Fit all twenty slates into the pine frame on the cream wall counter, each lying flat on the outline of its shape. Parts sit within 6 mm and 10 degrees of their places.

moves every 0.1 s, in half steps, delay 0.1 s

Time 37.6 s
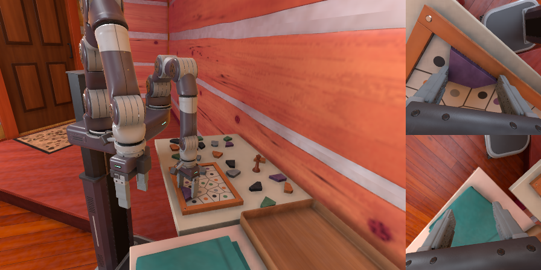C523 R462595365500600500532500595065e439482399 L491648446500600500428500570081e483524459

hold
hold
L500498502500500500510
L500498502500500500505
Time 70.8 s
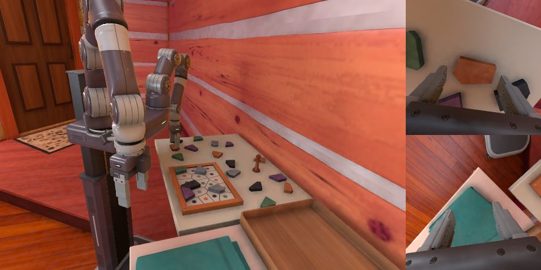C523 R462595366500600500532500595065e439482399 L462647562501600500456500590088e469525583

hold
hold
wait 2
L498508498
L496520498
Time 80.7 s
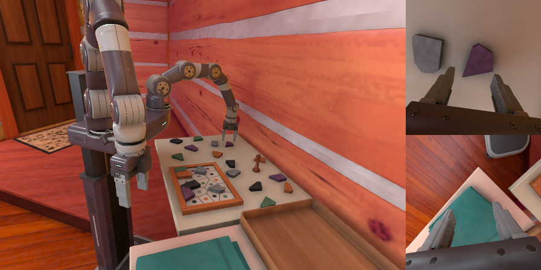C523 R462595366500600500532500595065e438482400 L550645582499600499600501494063e512533559

L511510517502518498500
hold
L500498500
hold
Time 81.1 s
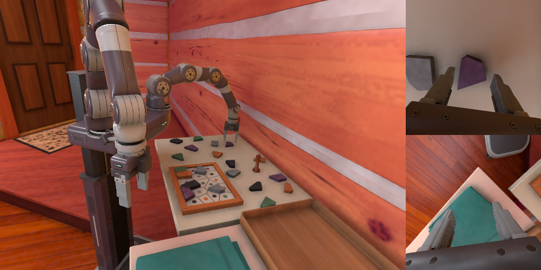C523 R462595366500600500532500595065e438482400 L552647586500600500598500483063e513539561

hold
hold
L498498498
L498496496
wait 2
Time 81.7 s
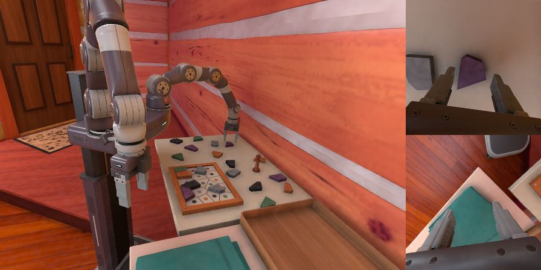C523 R462595366500600500532500595065e438482400 L553647585500600500599500483063e513538561

hold
L496508498
L496518498
L498520500
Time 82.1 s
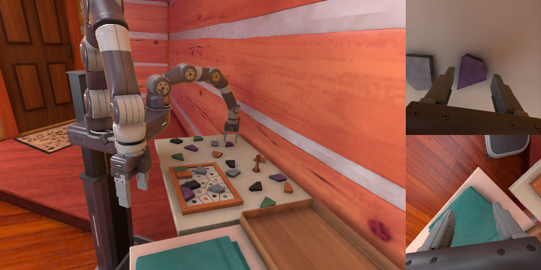C523 R462595366500600500532500595065e438482400 L552649585500600500599500483063e513540561

L500514500
L498506500
hold
hold
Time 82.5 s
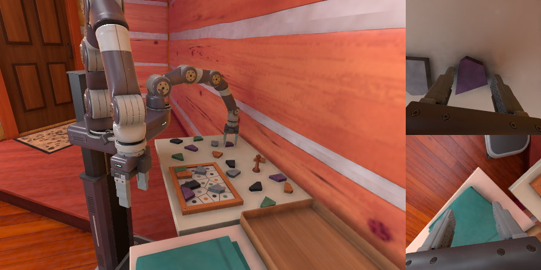C523 R462595366500600500532500595065e438482400 L552651585500600500599500483063e513542561

hold
L498498498500500500481
hold
L498498500
hold
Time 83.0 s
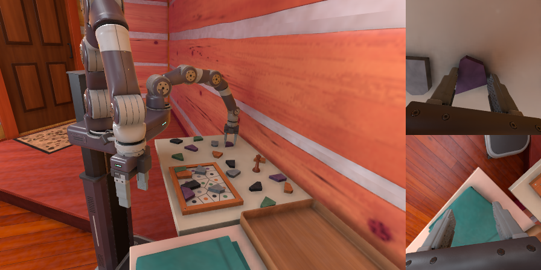C523 R462595366500600500532500595065e438482400 L552651585500600500599500483052e513542561

L498486500
L498466500
L496454496500496500500
L491454487500490500500
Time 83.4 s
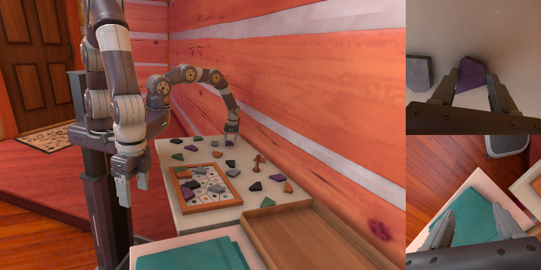C523 R462595366500600500532500595065e438482400 L552647585500600500599500483052e513537561

L482464473500476500500
L469476456500458500500
L458484437500442500500
L447492420500428500500
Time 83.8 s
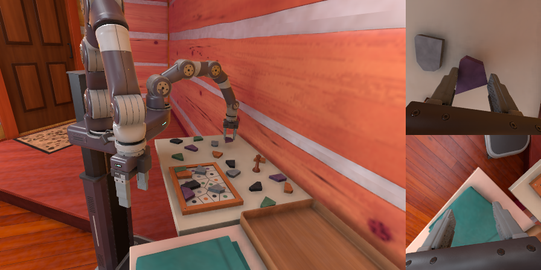C523 R462595366500600500532500595065e438482400 L548640578501600500600499508052e511526556

L440496412498418500500
L438496410498414500500
L438498410498414502500
L440498410498416502500
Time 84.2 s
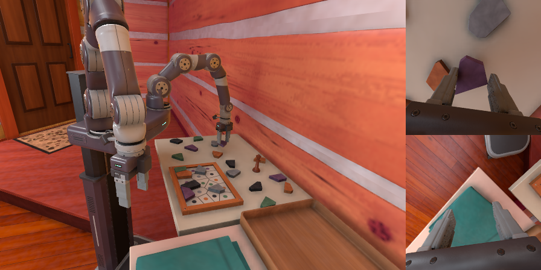C523 R462595366500600500532500595065e438482400 L535640558501600501575499566052e509518546

L440498410498416502500
L438498410498414500500
Re500500498 L438500412498414500500e508486442
L438500412498414502500e512492435
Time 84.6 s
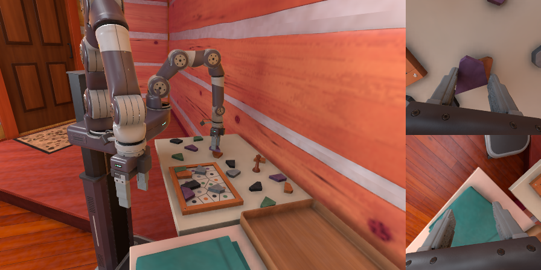C523 R462595366500600500532500595065e438482400 L523640541501600501528499596052e509515537

Re502496498 L440498410498414502500e507496426
L442498410498416500500
L438498410498416500500
L438498412498414500500
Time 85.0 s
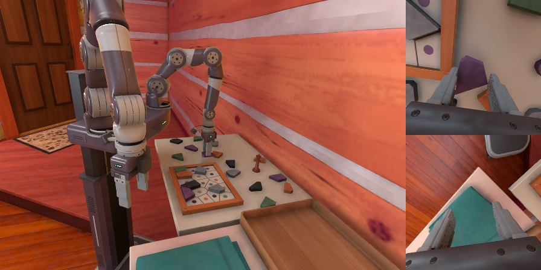C523 R462595366500600500532500595065e439482399 L510640521500600501463499593052e510513521

L442500414498418500500
L445500420496424500500
L452502433496434502500
L463508447498448502500
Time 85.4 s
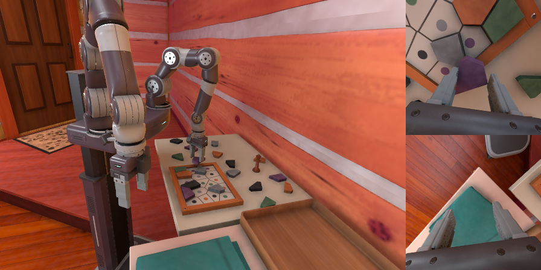C523 R462595366500600500532500595065e439482399 L498640502501600501415500553052e505514498

L474512464498466500500
L485512481498480500500
L493508491498490500500
hold
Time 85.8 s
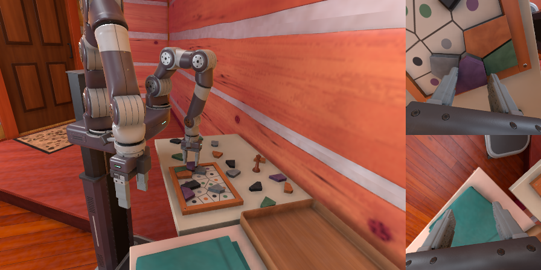C523 R462595365500600500532500595065e439482399 L492642493500600500404500527052e501516488

hold
hold
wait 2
L500498504
hold
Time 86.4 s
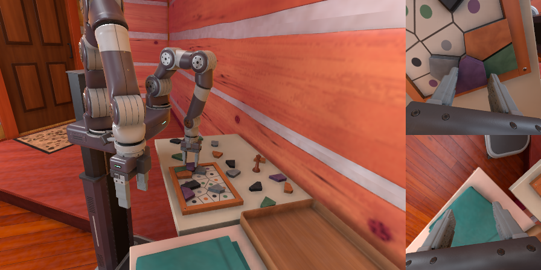C523 R462595365500600500532500595065e439482399 L492642493500600500403501525052e501517487

hold
hold
L500502502
L502506504
L500512504
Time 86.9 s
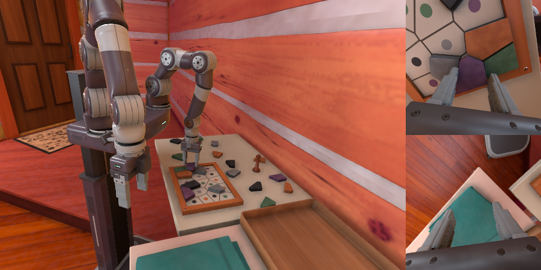C523 R462595365500600500532500595065e439482399 L492643493500600500403500525052e502518487

L498516502
L498514502
L498510502
hold
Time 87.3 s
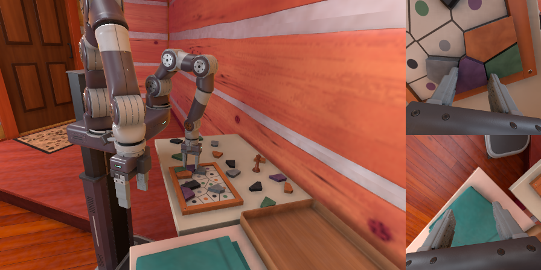C523 R462595366500600500532500595065e439482399 L492647493500600500403500525052e503521487

hold
hold
L498498504500500500510
L500500502500500500504
L500500502
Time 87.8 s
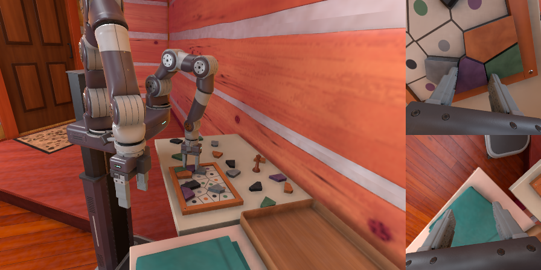C523 R462595366500600500532500595065e439482399 L492647493500600500403500525056e503522487

L498498502
L498492502
L498484502
L499482508
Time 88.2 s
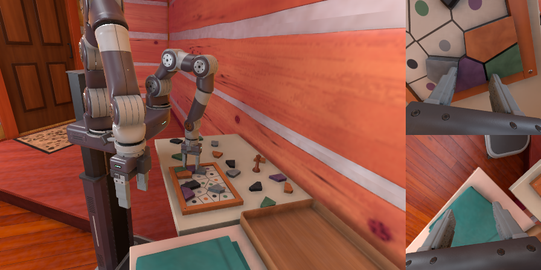C523 R462595366500600500532500595065e439482399 L492646493500600500403500525056e503521487

L501486518500502500500
L504490534500506500530
L506494555500512500500
L509498577500516500500
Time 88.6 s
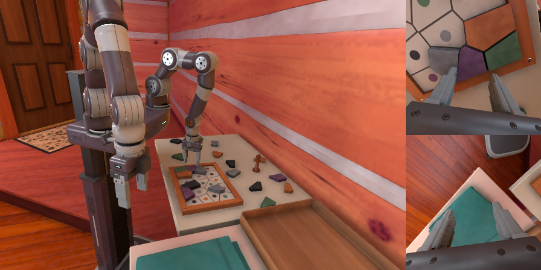C523 R462595365500600500532500595065e439482399 L493643499500600500404501529071e504518492

L510500595500520500500
L509500603500524500500
L505500603502524500500
L502500598502524498500
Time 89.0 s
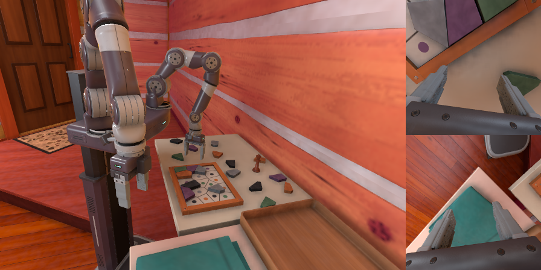C523 R462595366500600500532500595065e439482399 L495643522500600499411500546086e510518523

L500498594502524498500
L496498592504524500500
L494500590504522500500
L490500586502522500500
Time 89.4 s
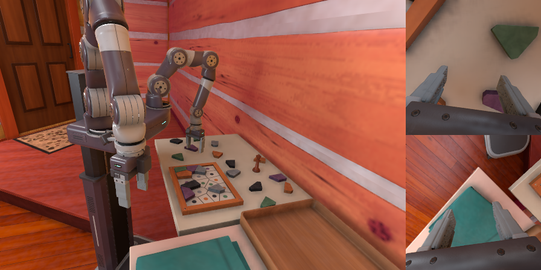C523 R462595366500600500532500595065e439482399 L495643542500600499421501561086e505518547

L488498583502524500500
L487502575502522500500
L486512561502520500500
L487516545502516500500
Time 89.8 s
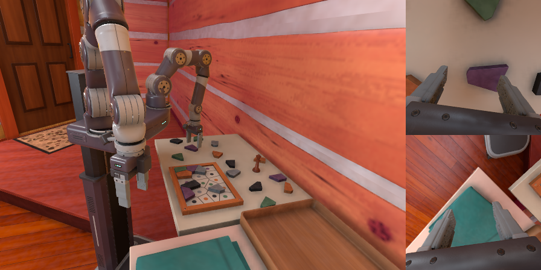C523 R462595366500600500532500595065e439482399 L492644557500600499431501572086e498517560

L492516530502510500500
L495512516
L498504506
hold
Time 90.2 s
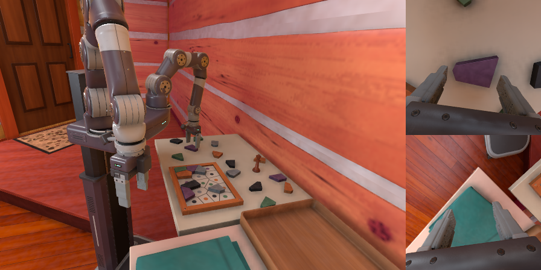C523 R462595366500600500532500595065e439482399 L490647563500600499436500577086e494521566

hold
hold
hold
L498510500
L500520498
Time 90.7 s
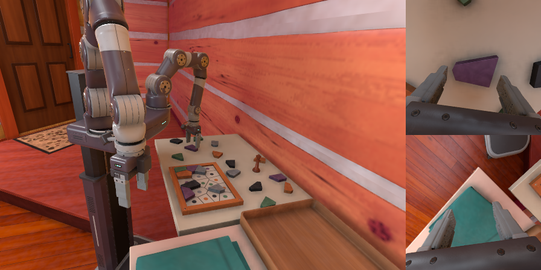C523 R462595366500600500532500595065e439482399 L491647563500600500436500577086e494521566

L500522498
L498520500
L498512500
hold
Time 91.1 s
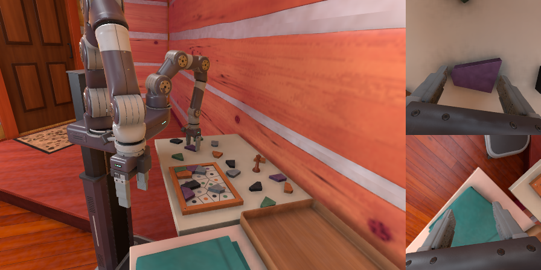C523 R462595366500600500532500595065e439482399 L491652563500600500436500576086e496526568

hold
L498498500500500500481
hold
hold
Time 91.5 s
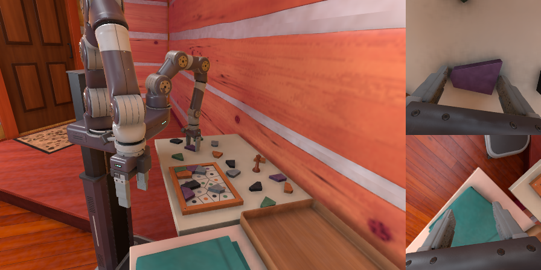C523 R462595366500600500532500595065e439482399 L491652563500600500436500577076e496526568

hold
L498496500
L498478500
L500458500
L500456496500498500500
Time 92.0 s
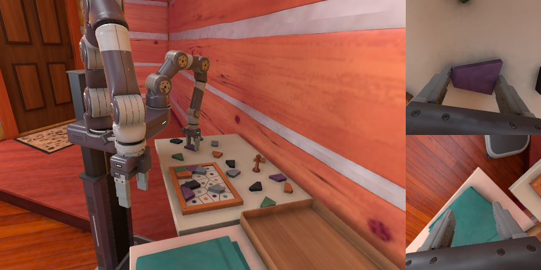C523 R462595366500600500532500595065e439482399 L491650563500600500436500577075e495524567

L501460492500494500500
L503468486500490500500
L505480478500484500500
L508490470500478500500
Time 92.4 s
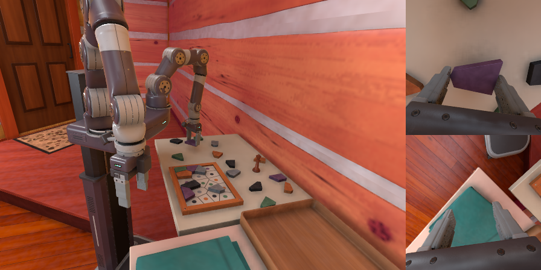C523 R462595366500600500532500595065e439482399 L491642561500600500432500574075e494516563

L508496462500476500500
L507498454498474500500
L505498450498472498500
L503498448500472498500
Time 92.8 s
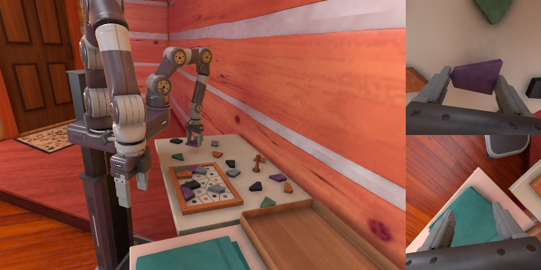C523 R462595366500600500532500595065e439482399 L493641553500600500420500560075e498515556

L504498444500474500500
L502498440498474500500
L500498436498474500500
L499498430498474500500
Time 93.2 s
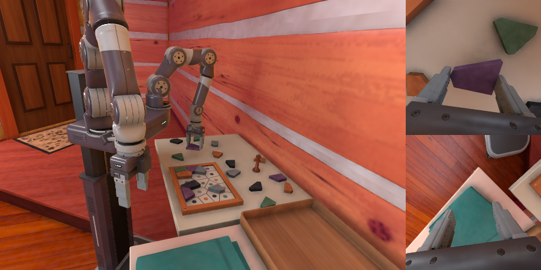C523 R462595366500600500532500595065e439482399 L494641540500600501409500541075e504515544

L499498428498472498500
L495498424498472500500
L493498419498474500500
L494498415498474500500
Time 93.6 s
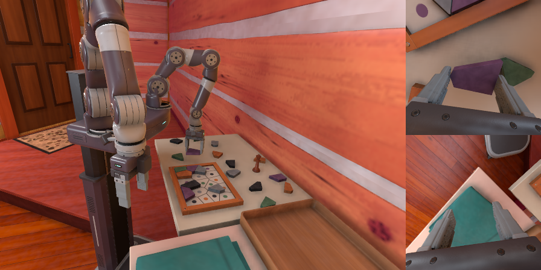C523 R462595366500600500532500595065e439482399 L494641524500600501402500521075e508516525

L492500411498474500500
L490500407498474500500
L488498403498472500500
L488498401498472500500
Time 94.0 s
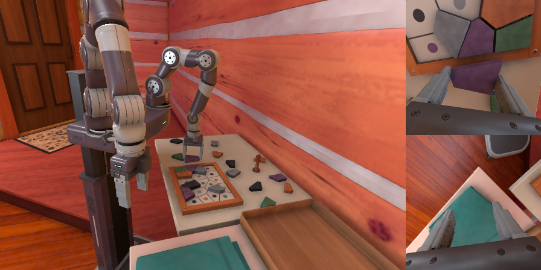C523 R462595366500600500532500595065e439482399 L493641504500600501400500501075e505516499

L489498399498474500500
L486498401498476500500
L488500405496478500500
L489504423496482500500
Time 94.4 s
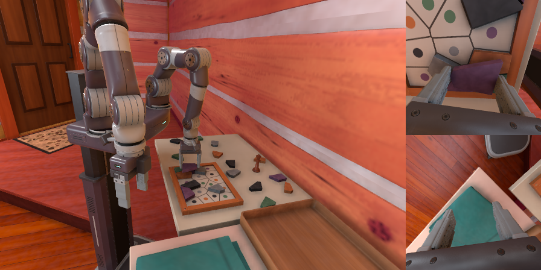C523 R462595365500600500532500595065e439482399 L490641479500600501402501478075e491514475

L492508443498486500500
L496510466498492502500
L499508482498496500500
L498504494
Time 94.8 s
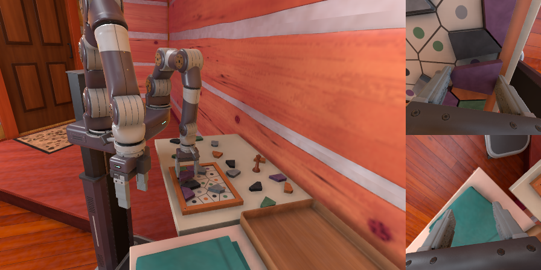C523 R462595365500600500532500595065e439482399 L489643468500600500405500470075e487516470

hold
hold
L500500504
L500504504
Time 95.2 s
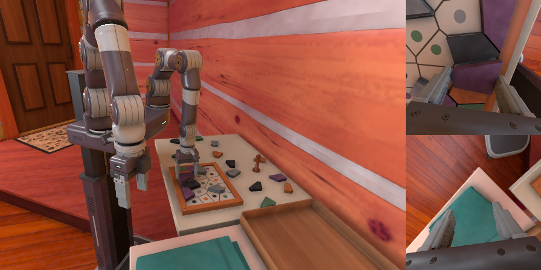C523 R462595365500600500532500595065e439482399 L489644467500600500405500469075e487517470

L500514504
L500522504
L500520504
L498514502
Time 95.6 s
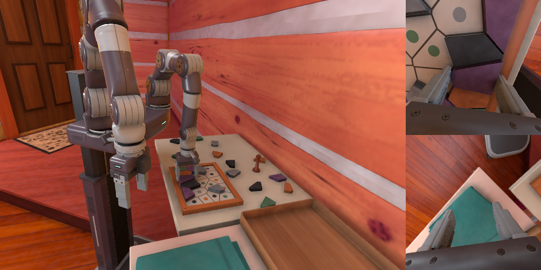C523 R462595365500600500532500595065e439482399 L489647468500600500405500469075e488520469

L498506502
hold
hold
hold
hold
